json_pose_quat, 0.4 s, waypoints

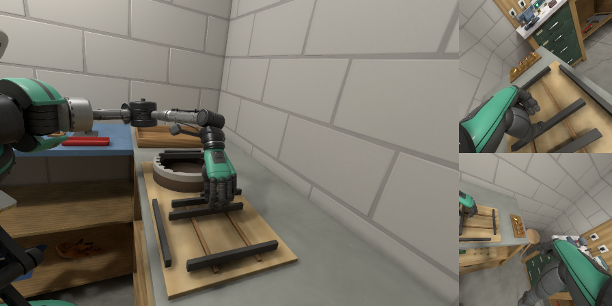R 422 -87 1193, 0 0 -100, 100 0 0, 96, tips 15 -12 123, 21 106 124, 4 106 125, -13 107 122, -28 104 102. L 594 272 920, 1 0 -100, -66 75 -1, 21, tips 15 -29 125, 21 -65 125, 4 -65 125, -13 -66 122, -27 -67 109. Camera 749 -211 1239, -23 91 -33, 94 30 15
{"right": {"position": [0.422, -0.087, 1.193], "rotation": [0.001, -0.708, -0.706, 0.000], "gripper": 0.096, "thumb": [0.015, -0.012, 0.123], "index": [0.021, 0.106, 0.124], "middle": [0.004, 0.106, 0.125], "ring": [-0.013, 0.107, 0.122], "little": [-0.028, 0.104, 0.102]}, "left": {"position": [0.594, 0.272, 0.920], "rotation": [0.003, -0.353, 0.936, -0.004], "gripper": 0.021, "thumb": [0.015, -0.029, 0.125], "index": [0.021, -0.065, 0.125], "middle": [0.004, -0.065, 0.125], "ring": [-0.013, -0.066, 0.122], "little": [-0.027, -0.067, 0.109]}}

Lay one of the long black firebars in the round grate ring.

{"left": {"position": [0.696, 0.168, 0.925], "rotation": [0.000, -0.346, 0.938, 0.000], "index": [0.021, -0.064, 0.125]}}
